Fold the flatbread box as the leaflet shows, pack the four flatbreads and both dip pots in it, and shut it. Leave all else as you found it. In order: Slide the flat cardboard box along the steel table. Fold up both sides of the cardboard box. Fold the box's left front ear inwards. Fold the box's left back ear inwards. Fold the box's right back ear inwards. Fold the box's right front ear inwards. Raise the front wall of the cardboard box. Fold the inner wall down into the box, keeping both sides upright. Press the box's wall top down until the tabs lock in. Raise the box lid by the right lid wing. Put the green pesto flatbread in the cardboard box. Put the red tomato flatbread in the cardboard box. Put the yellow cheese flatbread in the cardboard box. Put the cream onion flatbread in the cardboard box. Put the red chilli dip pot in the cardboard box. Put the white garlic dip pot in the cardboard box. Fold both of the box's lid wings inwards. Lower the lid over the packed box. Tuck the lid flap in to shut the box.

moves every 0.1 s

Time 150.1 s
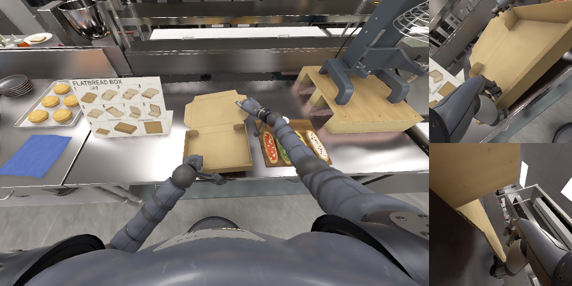C557 R540651410484564575419448527030t517516607i516578607m506544574r490541566l478539560e578610294 L482657314500600497489497401034t515478624i520428625m505431625r487433621l472428610e425631236 E496557

L503477507494511501500t500526500i501473500m499472501r500470501l500478498
L505485509496514502500t500523500i500478500m499474501r500472500l500480495
Rt499499500 L510493515499517505500t500517499m499481500r500483500l501487495
L516499521502521509500i500493499r500490499l500489495
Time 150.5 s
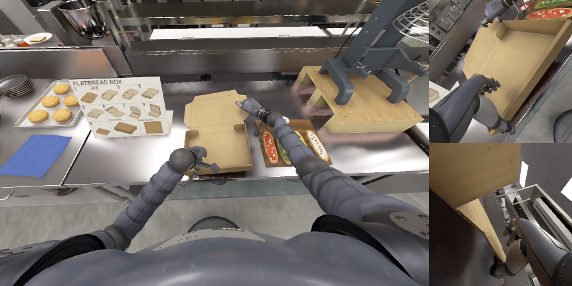C557 R540651410484564575419448527030t517516607i516578607m506544574r490541566l478539560e578610294 L485650319494599491469490406096t515509624i521398625m504398626r487398622l472402606e426629249 E496557

L522502527504525512500r500495499
L525503530505527513500
L525503528507526513500t500501500l500498499
Rt499500499 L523504524509523512500
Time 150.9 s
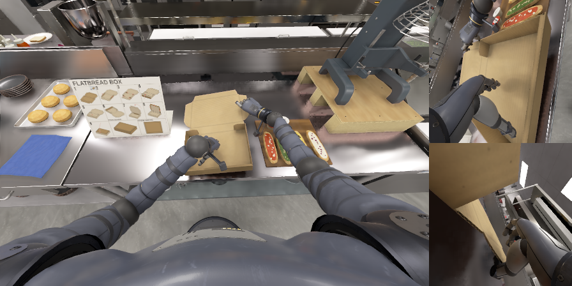C557 R540651409484564575419448527031t516515607i516578607m506544574r490541566l478539560e577610293 L494651331473596506437487424096t515512623i521395624m504394626r487393621l472397603e429624266 E496557

R500499499 L520509519513522509500
L516515515518521505500
Rt499500500 L513521511519518502500
L510523508517515501500
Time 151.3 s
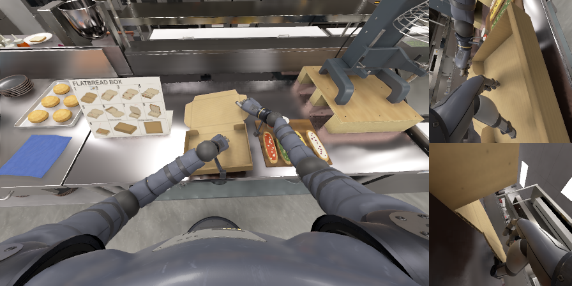C557 R540651409484564575419448527031t516515607i516578607m506544574r490541566l478539560e578610294 L502656340470588537417495444096t515512623i520395624m504394626r487393621l472396602e428623270 E496557

L506521504512510500500i501499500
L503518502506505500500
L502516501502502501500
Rt500501499 L502516501501501501500i502498499
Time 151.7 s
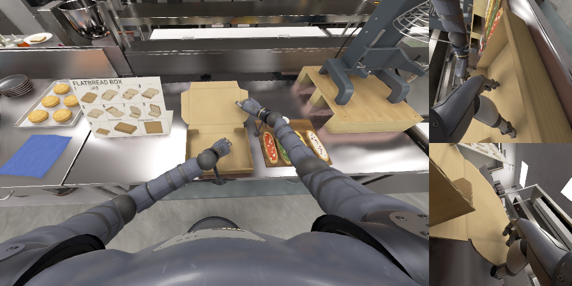C557 R540651409484564575419448527031t516515607i516578607m506544574r490541566l478539560e578610294 L504664343473582550412501453096t515512623i519396624m504394626r487393621l472396602e427623267 E496557

L501513500500501501500
L500511499i504497499
Rt499501499
hold
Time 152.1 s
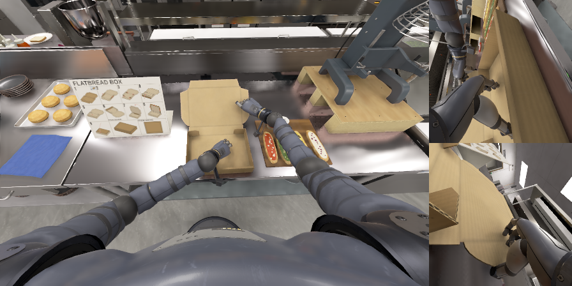C557 R540651409484564575419448527031t516515607i516578607m506544574r490541566l478539560e577610294 L504666343474582552411501454096t514513623i517397625m504394626r487393621l472396602e427624267 E496557

Rt499501499 Li506495499
hold
R500498500500499500500 Lt502499501i507495499
R499494496504495499500
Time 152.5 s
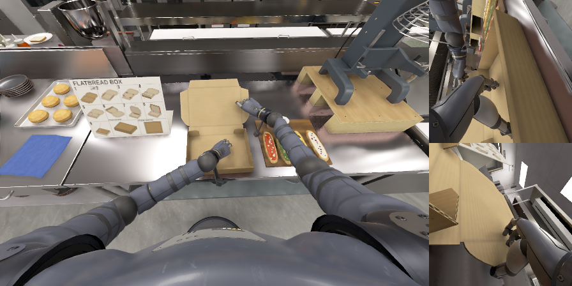C557 R540651409483563575419448526030t516516607i516578607m506544574r490541566l478539560e578610294 L504666343474582552411502453096t514512623i518393624m504394626r487393621l472396602e427624267 E496557

R499487492509490499500t498501499 L500505499i508498499
R499479485515483498500
R499474480518477496500e513495499 Li509498500
R500472477517476493500e519491501
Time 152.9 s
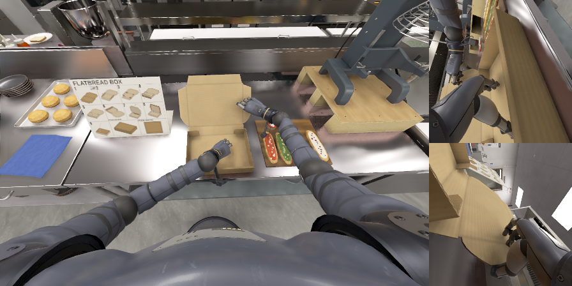C557 R539642403466548581414449495030t516516607i516578607m506544574r490541566l478539560e581610292 L504666344474581552412502453096t515512623i519394624m504394626r487393621l472396602e427624267 E496557

R501471475515477490500t499500500e523491498 Li509498499
R502472468514479484500e532492489
R502472462515482478500e541491480 Lt502500500
R503475456516485475500e546488475 Lt503500500
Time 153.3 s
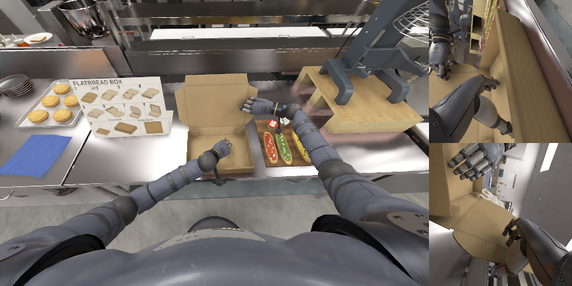C557 R539629389451539578413476458031t515515607i516578607m506544574r490541566l478539560e595606287 L505666343475582552412502453096t515512623i521392623m504394626r487393621l472396602e427624266 E496557

R503479454516486475500 Li507501501
R503487455515487478500 Lt502500500i507502501
R503495457514489482500 Li507503501
R503500459513490485500t500501499
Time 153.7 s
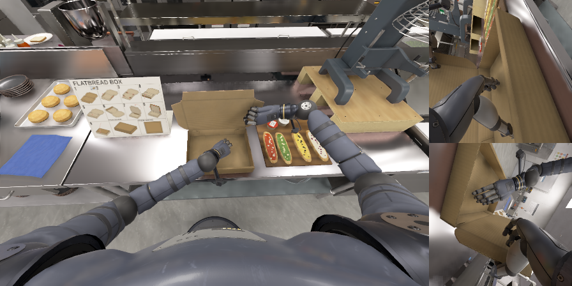C557 R541623369450538578421517441031t515515607i516578607m506544574r490541566l478539560e612600275 L504666344475582552411502454096t515513623i522392623m504394626r487393621l472396602e427624267 E496557

R504501462513490487500e525485475 L499507498498500502500i506504502
R504504464513492487500 Lt501499501
R503508465513495486500 Lt501498501
R503514466513498484500 Li505504501
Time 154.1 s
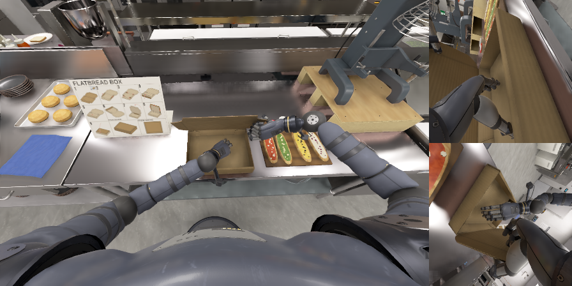C557 R543625353449533579434545439030t517516607i516578607m506544574r490541566l478539560e622593263 L505666343475582552411503454096t515513623i522393624m504394626r487393621l472396602e427624267 E496557

R503516469513499485500 Li505504501
R501511478509500489500
Rt498500499 Li504505501
R498492511496501503500 Li503507502
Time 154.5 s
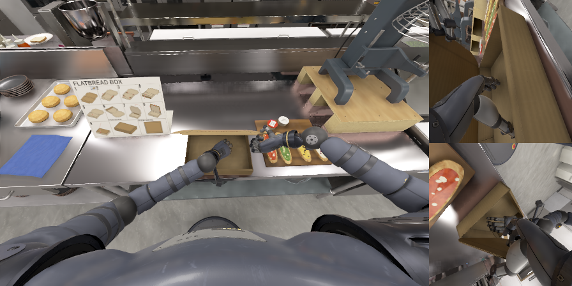C557 R544629344452529583443562446030t517516607i516578607m506544574r490541566l478539560e627588257 L505666343476582553411503455096t515513623i523392623m504394626r487393621l472396602e426624267 E496557

R496480528490501511500 Li503509503
R494476540486503516500 Li502511504
R494479545484504517500 Li502512504
R494486548485505517500 Li502513504
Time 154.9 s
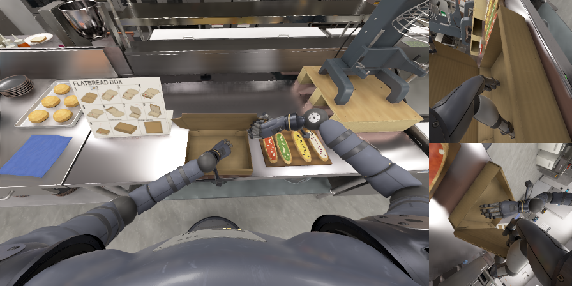C557 R542620357448534579431538438030t515516607i516578607m506544574r490541566l478539560e620594268 L505666343476582553411503455096t515513623i522394624m504394626r487393621l472396602e426624267 E496557

R493493550486506516500 Li502514504
R493498551486508516500t500499500 Lt501498500
R493501551486509516500e468508535 Li501514503
R493505549486510517500t501499500
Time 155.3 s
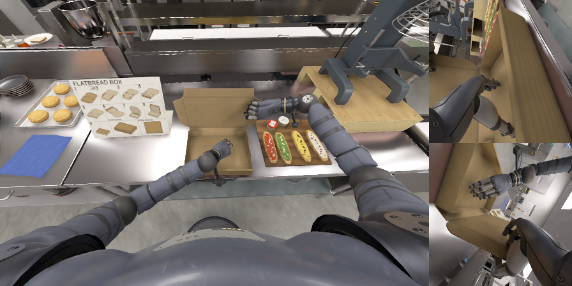C557 R540619378447537576420508441030t514516607i516578607m506544574r490541566l478539560e606600283 L505666343476582553411503455096t515512623i522396625m504394626r487393621l472396602e427624267 E496557

R494509546485512519500
R496516544485513521500 Lt501498501
R497523542485514521500t501499500
R496527535486515519500 Lt501498501
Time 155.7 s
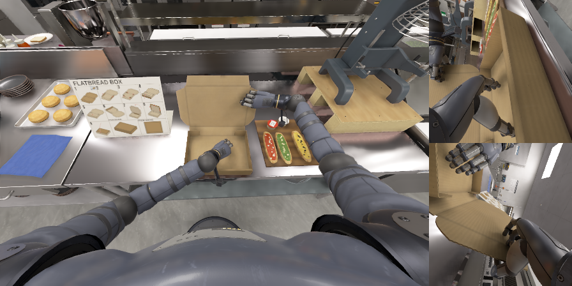C557 R539625397450539577414471458031t515515607i516578607m506544574r490541566l478539560e590603295 L505666343476581553411503455096t515511623i520399625m504394626r487393621l472396602e427624267 E496557

R496528528487517516500 Lt501498500
R496531522486519512500 Li504510502
R496533519484520509500 Lt501497500
R496531516485519506500t502501499 Li504509502
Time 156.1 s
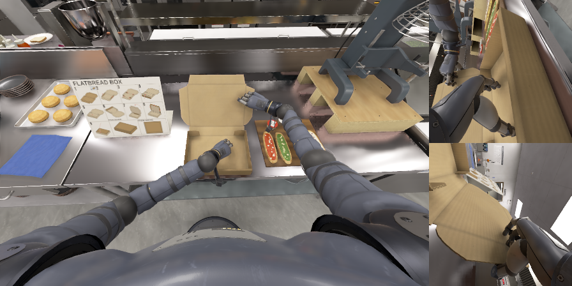C557 R539637407462547580414449489032t515514607i516579607m506544574r490541566l478539560e579605298 L505666343476581553411503455096t515510623i520400626m504394626r487393621l472396602e427624267 E496557

R496527512487516504500
R500519507492510502500 Lt502498500
R505512504 Lt502499500i505508502
R513507502t502500500
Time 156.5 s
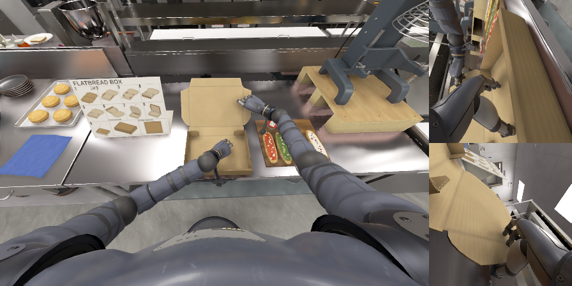C557 R541645410473555579416447508030t516516607i516579607m506544574r490541566l478539560e576606298 L505666343476581553411503454096t515508623i520401626m504394626r487393621l472396602e427624267 E496557

R519504502499501501500
R519502499498501500500t499499500e512496499
R515499494498499498500
R512495482495497495500
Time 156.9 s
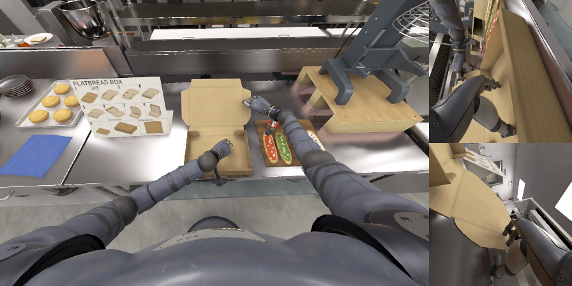C557 R548646409473557578415448509031t516515607i516578607m506544574r490541566l478539560e581605297 L505666343476581553411503455096t516509623i521401626m504394626r487393621l472396602e427624267 E496557

R510490472493496492500
R509485461491495490500
R508481452488493488500e561478470
R507480447487492487500e559464476
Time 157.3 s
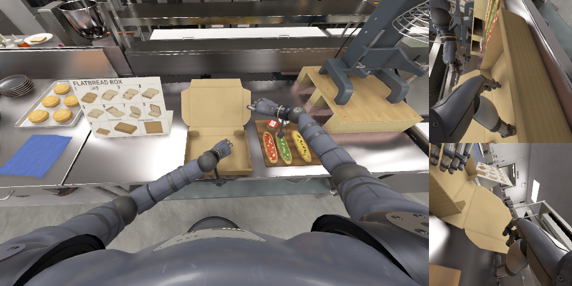C557 R552641394477568569409460509031t516515607i516578607m506544574r490541566l478539560e604602284 L505666343476581553411503455096t516509623i520401626m504394626r487393621l472396602e427624267 E496557

R506481446486492487500
R505484454488493488500
R503488468491494491500
R501493482494496495500 Lt501499501i505507502
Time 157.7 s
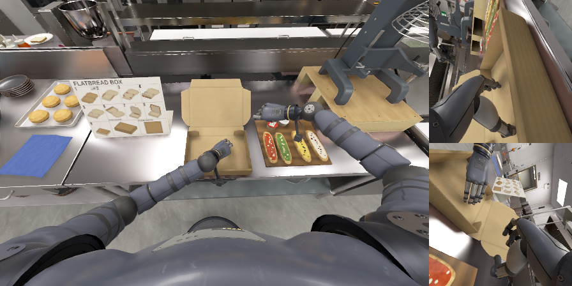C557 R556634370486584552402481504031t516515607i516578607m506544574r490541566l478539560e620588277 L505666344476581553411503454096t516509623i520401626m504394626r487393621l472396602e427624267 E496557

R501497494
hold
Lt501499500i505506501
Lt501500499
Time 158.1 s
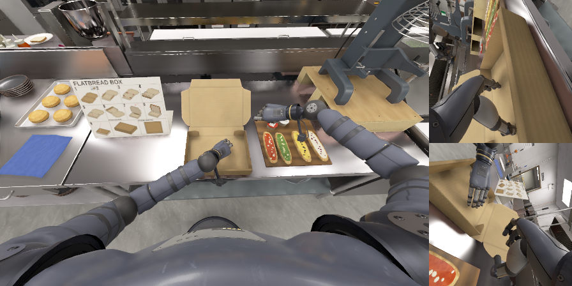C557 R556633368486585550402483503031t516515607i516578607m506544574r490541566l478539560e621586276 L505666343476581553411503454095t516508623i521401626m504394626r487393621l472396602e427624267 E496557

Li505504501
Lt501499500
R499501504 Lt501500500
Li506505501
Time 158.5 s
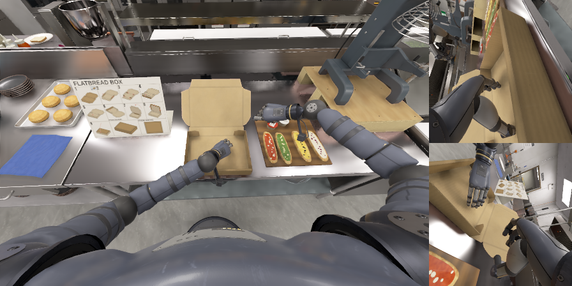C557 R556633369486585550402483503031t516515607i516578607m506544574r490541566l478539560e621586277 L505666344476581553411503454096t515508623i521400626m504394626r487393621l472396602e427624267 E496557

R500501503 Li506504501
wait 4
Li505504501
Li505503501
hold
hold
hold
Li505503500
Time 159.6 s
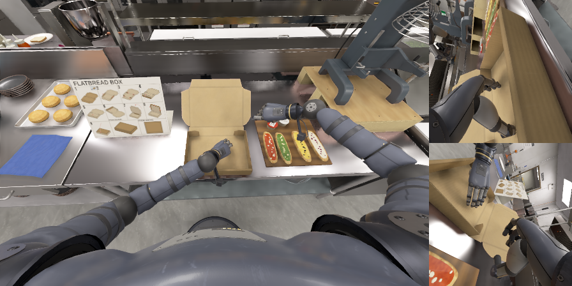C557 R556633369486585550402483503031t516515607i516578607m506544574r490541566l478539560e621587277 L505666343476581553411503454096t516508623i521400626m504394626r487393621l472396602e427624267 E496557

Li506502500
Lt502500500
Li505503501
Li505504501
Li505505502
hold
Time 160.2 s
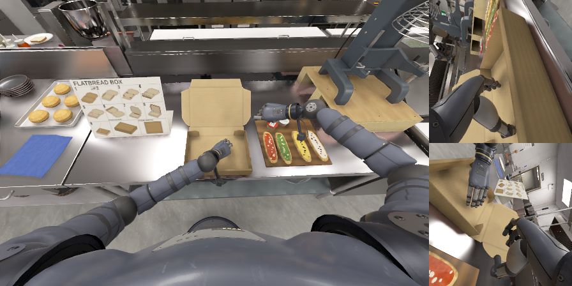C557 R556633369486585550402483503031t516515607i516578607m506544574r490541566l478539560e621587277 L505666344476581553411503454096t516508623i521399625m504394626r487393621l472396602e427624267 E496557

Li505505501
Li505505501
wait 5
Lt502500500i505506501
hold
hold
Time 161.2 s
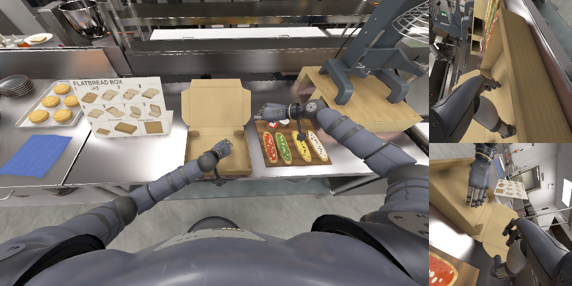C557 R556633369486585550402483503031t516515607i516578607m506544574r490541566l478539560e621587277 L505666344476581553411503454096t516509622i521400625m504394626r487393621l472396602e427624267 E496557

Li504507502
hold
Li504509502
Li504508502
hold
Li504508502
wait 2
Lt503500500
Li504507501
hold
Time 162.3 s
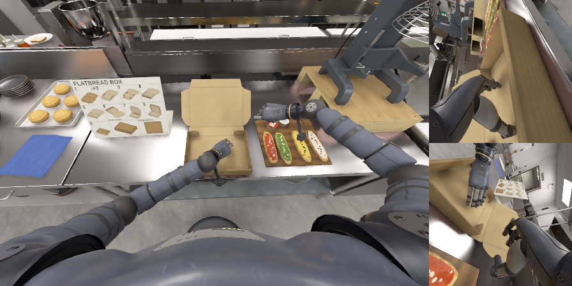C557 R556633369486585550402483503031t516515607i516578607m506544574r490541566l478539560e621587277 L505666344476581553411503455096t516509622i521401626m504394626r487393621l472396602e427624267 E496557

hold
hold
hold
Li504508502
Li504509502
hold
Li504508502
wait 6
Li504507501
hold
hold
hold
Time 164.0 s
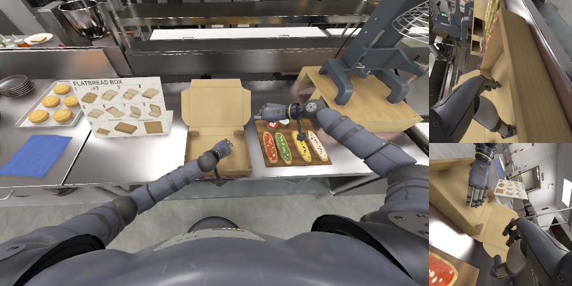C557 R556633369486585550402483503031t516515607i516578607m506544574r490541566l478539560e621587277 L505666344476581553411503455096t516509622i521401626m504394626r487393621l472396602e427624267 E496557

Li504508502
Li504509502
hold
Li504508502
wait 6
Li504507501
hold
hold
hold
Li504508502
Li504509502
hold
Li504508502
hold
Rt500500502i499501503
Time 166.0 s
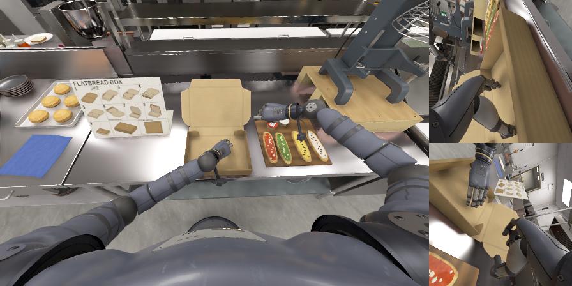C557 R556633369486585550402483503031t516515607i516578607m506544574r490541566l478539560e621587277 L505666344476581553411503455096t516509622i521401626m504394626r487393621l472396602e427624267 E496557

Rt501495509i498507511
Rt502486515i498517516
Rt500478514i500522512
Rt498479507i502517505 Li504507501
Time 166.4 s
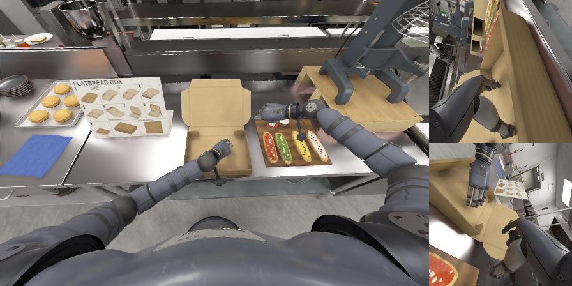C557 R556633369486585550402483503054t517501623i514597624m506544574r490541566l478539560e621587277 L505666344476581553411503455096t516509622i521401626m504394626r487393621l472396602e427624267 E496557

Rt499487501i501509500
Rt499494499
hold
Li504508502
Rt499503501i500492502 Li504509502
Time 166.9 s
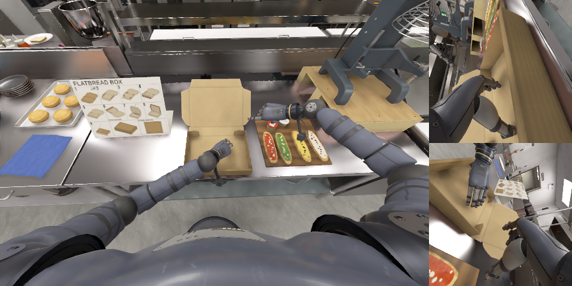C557 R556633369486585550402483503072t515488623i515606624m506544574r490541566l478539560e621587277 L505666344476581553411503455096t516509622i521401626m504394626r487393621l472396602e427624267 E496557

R502500500t500511501i500483502 L496505500
R506498498500500499500t500516501 L496501500i504508502
R511495494501499498500i500496500 L496492499t501500501i503508502
R515491491501499498500t500504500i500498500 L495483497t497503501
